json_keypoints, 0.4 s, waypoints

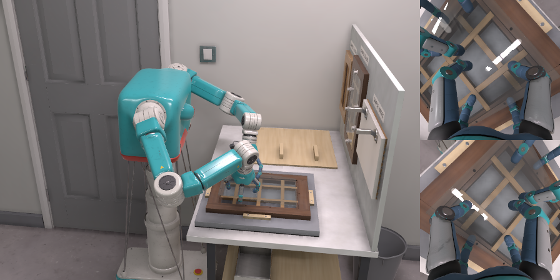R 387 -320 884, -6 41 -91, 100 -3 -8, 84, tips 0 -49 124, 49 0 123, 0 49 123, -49 0 123. L 398 -203 883, -8 -38 -92, -100 2 7, 82, tips 0 48 123, 47 0 123, 0 -48 123, -56 0 123. Base. Camera 425 -1821 1769, -9 91 -41, 99 10 -1
{"right": {"points": [394.5, -370.1, 993.5, 335.2, -318.9, 888.8, 438.6, -321.8, 880.2], "thumb": [0.0, -48.5, 123.5], "index": [48.6, 0.0, 122.9], "middle": [0.0, 48.7, 122.9], "ring": [-48.8, 0.0, 123.0]}, "left": {"points": [406.9, -157.7, 993.8, 346.8, -201.8, 886.8, 448.6, -203.9, 879.2], "thumb": [0.0, 47.9, 122.9], "index": [47.2, 0.0, 123.4], "middle": [0.0, -47.5, 123.3], "ring": [-56.2, 0.0, 122.5]}, "base": [0.0, 0.0, 0.000]}

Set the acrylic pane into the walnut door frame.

{"right": {"points": [396.2, -369.0, 986.6, 336.7, -318.2, 881.6, 441.2, -321.0, 873.4], "thumb": [0.0, -49.5, 122.5], "index": [48.9, 0.0, 122.9], "middle": [0.0, 48.2, 122.5], "ring": [-41.5, 0.0, 122.7]}, "left": {"points": [408.8, -158.9, 988.0, 351.6, -202.2, 880.4, 447.8, -204.1, 873.2], "thumb": [0.0, 44.8, 123.2], "index": [41.4, 0.0, 123.4], "middle": [0.0, -42.8, 123.3], "ring": [-43.6, 0.0, 123.6]}}
